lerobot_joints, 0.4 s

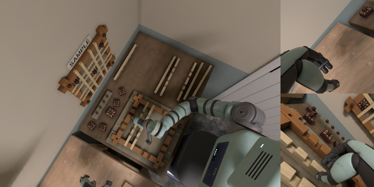R joints 40 12 -44 105 35 -116 96, 482 -11 47, 11 0 -99, 99 -5 11, 18, tips 13 23 105, 18 53 106, 3 54 105. L joints 36 65 -24 100 75 -80 56, 546 359 110, 0 0 -100, -100 0 0, 25, tips 12 -20 104, 18 -58 105, 4 -58 105. Torso joints 269. Base. Camera 410 89 1091, 13 -25 -96, -88 -48 0
{"right_j1.pos": 39.9, "right_j2.pos": 12.3, "right_j3.pos": -44.1, "right_j4.pos": 105.3, "right_j5.pos": 35.3, "right_j6.pos": -116.1, "right_j7.pos": 96.3, "right_grip.pos": 22, "right_thumb_x.pos": 12.6, "right_thumb_y.pos": 23.1, "right_thumb_z.pos": 105.0, "right_index_x.pos": 17.9, "right_index_y.pos": 52.7, "right_index_z.pos": 105.7, "right_middle_x.pos": 2.9, "right_middle_y.pos": 54.3, "right_middle_z.pos": 105.0, "left_j1.pos": 36.3, "left_j2.pos": 65.2, "left_j3.pos": -24.4, "left_j4.pos": 100.4, "left_j5.pos": 75.3, "left_j6.pos": -80.0, "left_j7.pos": 55.6, "left_grip.pos": 31, "left_thumb_x.pos": 12.4, "left_thumb_y.pos": -20.5, "left_thumb_z.pos": 104.4, "left_index_x.pos": 18.0, "left_index_y.pos": -58.0, "left_index_z.pos": 105.0, "left_middle_x.pos": 3.5, "left_middle_y.pos": -58.0, "left_middle_z.pos": 104.9, "t1.pos": 268.5, "forward.pos": 0.0, "left.pos": 0.0, "turn_left.pos": 0.0}

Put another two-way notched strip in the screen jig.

{"right_j1.pos": 35.7, "right_j2.pos": 16.4, "right_j3.pos": -36.4, "right_j4.pos": 116.7, "right_j5.pos": 43.9, "right_j6.pos": -124.9, "right_j7.pos": 93.8, "right_grip.pos": 27, "right_thumb_x.pos": 12.7, "right_thumb_y.pos": 21.4, "right_thumb_z.pos": 105.0, "right_index_x.pos": 17.9, "right_index_y.pos": 56.4, "right_index_z.pos": 105.7, "right_middle_x.pos": 3.0, "right_middle_y.pos": 56.2, "right_middle_z.pos": 105.0, "left_j1.pos": 36.3, "left_j2.pos": 65.2, "left_j3.pos": -24.5, "left_j4.pos": 100.4, "left_j5.pos": 75.2, "left_j6.pos": -80.0, "left_j7.pos": 55.7, "left_grip.pos": 31, "left_thumb_x.pos": 12.2, "left_thumb_y.pos": -20.1, "left_thumb_z.pos": 103.9, "left_index_x.pos": 17.4, "left_index_y.pos": -57.6, "left_index_z.pos": 105.0, "left_middle_x.pos": 3.6, "left_middle_y.pos": -58.2, "left_middle_z.pos": 105.0, "t1.pos": 269.3, "forward.pos": 0.0, "left.pos": 0.0, "turn_left.pos": 0.0}
